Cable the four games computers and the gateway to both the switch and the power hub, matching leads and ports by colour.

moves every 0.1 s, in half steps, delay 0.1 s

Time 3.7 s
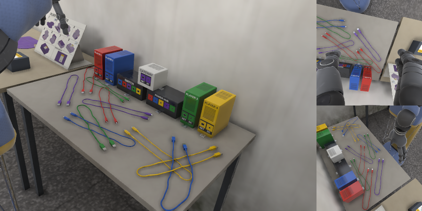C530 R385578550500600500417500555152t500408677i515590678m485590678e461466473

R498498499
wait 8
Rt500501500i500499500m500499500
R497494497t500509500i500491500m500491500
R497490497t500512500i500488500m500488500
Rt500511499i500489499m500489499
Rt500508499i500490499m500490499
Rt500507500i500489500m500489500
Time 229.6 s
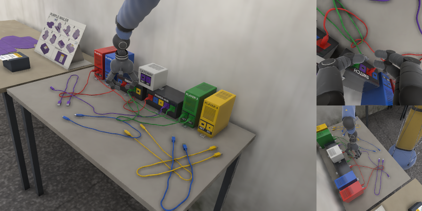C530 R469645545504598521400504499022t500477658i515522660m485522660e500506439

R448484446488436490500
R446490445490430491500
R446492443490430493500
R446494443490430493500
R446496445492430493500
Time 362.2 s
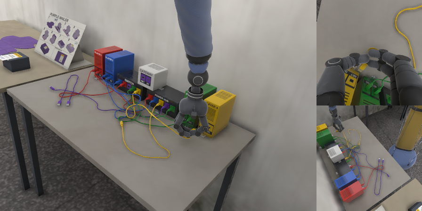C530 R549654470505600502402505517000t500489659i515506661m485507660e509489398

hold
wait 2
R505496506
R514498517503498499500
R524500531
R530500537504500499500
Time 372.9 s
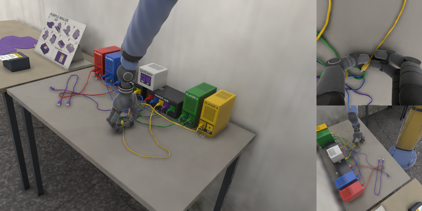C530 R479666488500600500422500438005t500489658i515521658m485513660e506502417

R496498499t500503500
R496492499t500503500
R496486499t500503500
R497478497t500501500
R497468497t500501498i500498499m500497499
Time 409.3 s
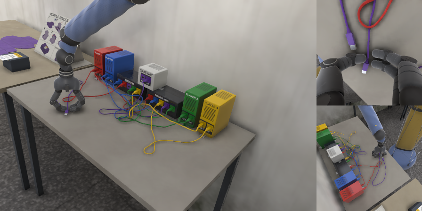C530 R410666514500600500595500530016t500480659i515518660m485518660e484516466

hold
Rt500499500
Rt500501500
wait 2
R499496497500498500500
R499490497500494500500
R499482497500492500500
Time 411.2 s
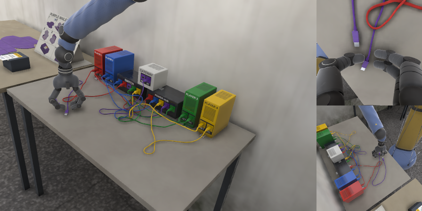C530 R409664514500600500589500545022t500477659i515522660m485522660e484514467

R492516498502488501500
R497508497
hold
R499504497500500500500m500500501
Rt500499501
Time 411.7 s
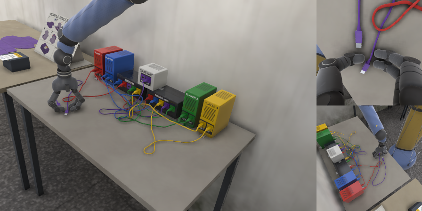C530 R408666514500600501586500551021t500477658i515521659m485521659e483516468

Ri500501501
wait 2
R499502497t500504501i500496501m500496501
R499500497
Rt500504500m500496500
R499500497t500504500i500495500m500495500
Ri500495500m500495500
Rt500503500
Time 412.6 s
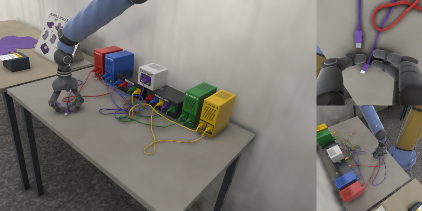C530 R408666514500600501586500551013t500482658i515517660m485517660e483516468

Rt500503500i500496500m500496500
Rt500503500i500496500m500496500
Rt500503501i500496501m500496501
Rt500504501i500496501m500496501
Rt500499500i500495500m500501500
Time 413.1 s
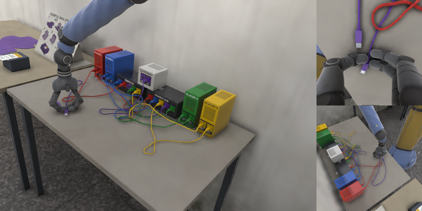C530 R408666514500600500586500551003t500486658i515511660m485511660e483516468

Ri500495500m500501500
R498496499i500494500
R496492499i500495500
R496484499t500503499i500499499m500498499
R497476497t500510496i500495496m500493497
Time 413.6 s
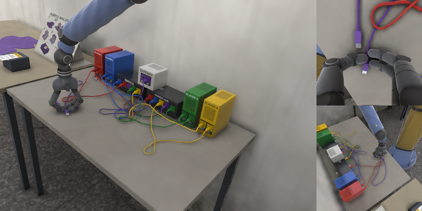C530 R408666514500600500586500551002t500484659i515506661m485511660e483516467

R499468497t500515492i500491493m500489494
R499464497m500489494
R498462499t500509495i500492496m500493497
R498462499t500506497i500495497m500496498
R501470498e504480499
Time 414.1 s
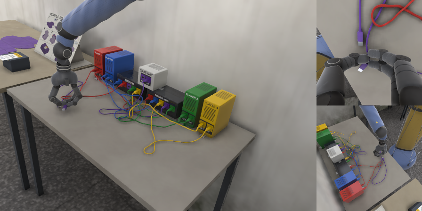C530 R408658514500600501586500551000t500489658i515505660m485508659e485512466

R499478497i500494497e502486501
R496486499m500495498
hold
hold
hold
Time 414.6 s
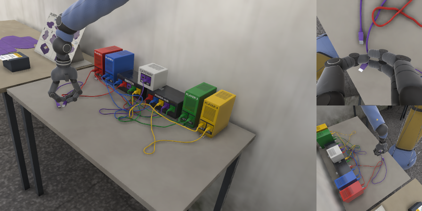C530 R408654514500600501586500551000t500488658i515506660m485508660e486509465

R502494501500508500500
R506490502501518498500
R511486505501532498500
R514482509499546497500
R521476513499560497500t500507496i500493497
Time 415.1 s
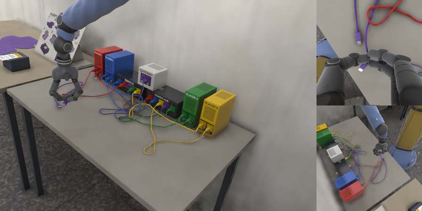C530 R410653515500600501592499540000t500488658i515505660m485508660e487509465

R522472515501568498500t500509495i500492496m500493496
R527470515501570496500t500510494i500491495m500492496
R524470516501572496500t500512493i500490494m500491495e509486490
R524472516501572496500t500513492i500489493m500490494
R524472516503572497500t500514490i500487492m500489493
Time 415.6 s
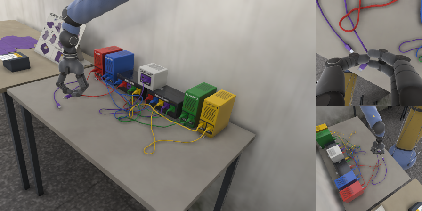C530 R416646519502600500598498482000t500489658i515505660m485507660e489507462

R524472516503572497500
R526470517503572497500t500514491
R526474517503572497500
R526478517504572495500
R528484517504572495500e503494497
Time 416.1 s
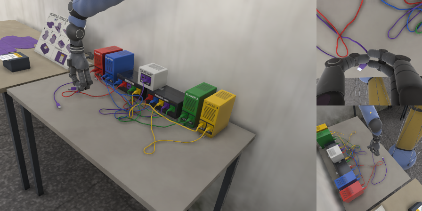C530 R424640524504600500567498426000t500489658i515505660m485507660e491505458

R530488518503572497500e503492497
R531492520503572497500
R531496520505572497500
R533498521506572495500
R534498519506572495500
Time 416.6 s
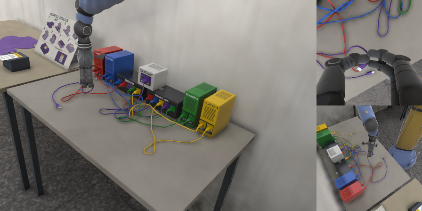C530 R432638529506600500509499400000t500489658i515505660m485507660e492505457

R532500518506572495500
R530506518508570496500
R529510520508570496500e500506500
R528514517508572496500e496508505
R528516517508572496500e497510503
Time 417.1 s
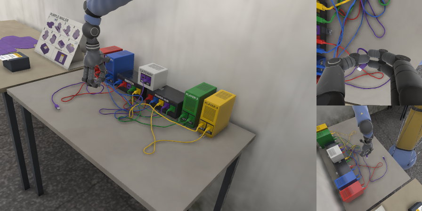C530 R441640534509600500447505415000t500489658i515505660m485507660e492507457

R528516517508572496500
R529518515508572496500
R528516517509570497500
R526516517509570497500
R528516517509570497500
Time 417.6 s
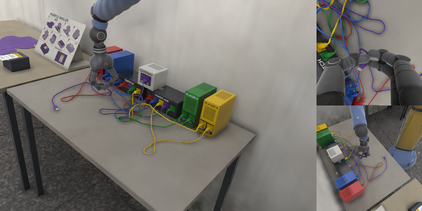C530 R449645539511599500407511465000t500489658i515505660m485507660e490510458

R528520519509562497500
R528522519508550496500e490514512
R523522520505534497500e489512513
R519522521504520499500e489512513
R513518512503510499500t500513492i500488493m500490494
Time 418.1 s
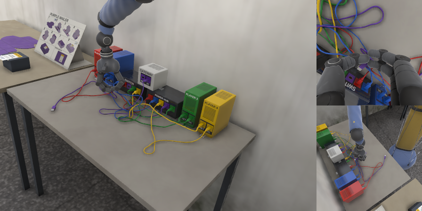C530 R456651545513599500402513514000t500489658i515505660m485507660e488514460

R508510509t500510494i500491495m500493496
Rt500507496i500493496m500496497
hold
R499496497
Rm500495497
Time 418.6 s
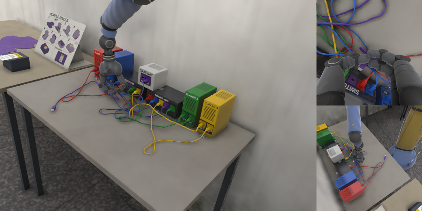C530 R459654547514599500403513519000t500489659i515505660m485507660e487515462

hold
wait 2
R505496506502498501500
R512496514
R525496527504496501500
R530498537506494500500
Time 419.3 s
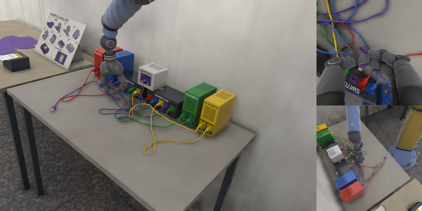C530 R460654549513599501403513518000t500489658i515505660m485507660e487515462

R530498537506494500500
R523498528504496501500m500494497
R515496519504498501500m500495497
R509498511504500501500
R506498508506500502500
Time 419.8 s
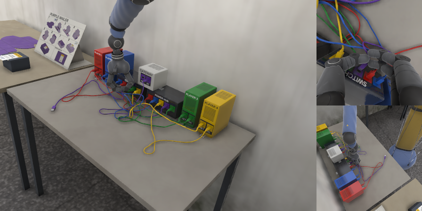C530 R467655557512599505402511515000t500489658i515505660m485507660e487515463

R505500506506500502500
R505498506508500500500
R505498504511500499500m500494497
R505496504511500499500t500509494i500491495m500493496
R505498504509500499500t500510493i500490494m500491495
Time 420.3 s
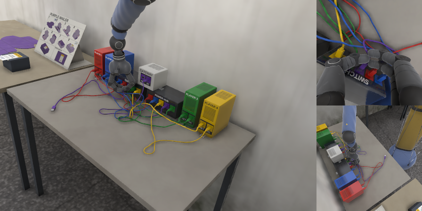C530 R468655559512599511402510515000t500489658i515506660m485508660e488515460

R503498505t500511493i500489494m500490494
Rt500513492i500488493m500489493
R503498503502500501500t500514491i500487493m500487493
Ri500486492
hold
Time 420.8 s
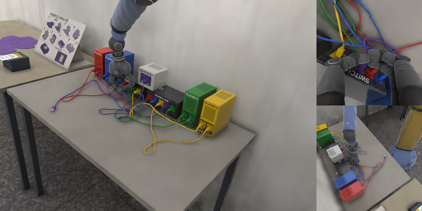C530 R469655559513598514402511516000t500490658i515506660m485508660e489515458

R501498503t500516489i500484491m500485491
R503498503501500498500t500517488i500483490m500484490
R505498506504500495500
R506498506505500491500t500518487
R508498509505500491500
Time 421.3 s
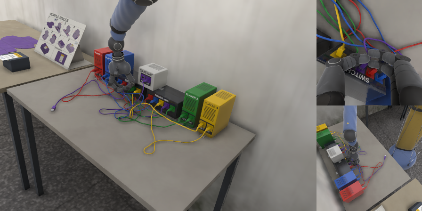C530 R469655560515598516402512516000t500490659i515506661m485508661e489515458

R513498512504500493500i500482489
R516498516
R519498519
R519498519
R519498519
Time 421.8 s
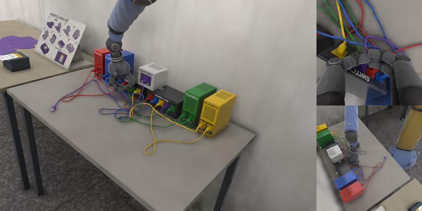C530 R470655561519596518403517515000t500491659i515506661m485509661e489516459

R519498521
R519500521
hold
hold
R509498511t500514489i500484491m500484491
